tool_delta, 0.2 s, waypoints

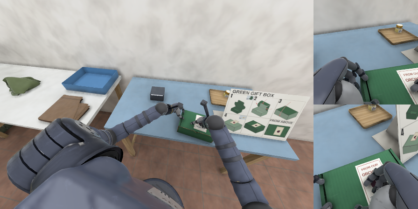R 250 575 368, -45 83 33, 85 27 45, 27, tips 15 17 124, 15 73 125, 7 44 75, -10 41 66, -21 39 60. L 180 585 436, 60 79 -14, -27 3 -96, 29, tips 20 -16 124, 17 -76 125, 7 -43 72, -10 -41 64, -22 -39 58. Base. Head 35 48. Camera 675, 0 74 67, 100 0 0

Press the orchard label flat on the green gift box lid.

R522533505501501499504t500500500i499509501r500500500l500500499 L493499506499499500507t496504500i498494500m500500500r500500500l500500500 B500500500
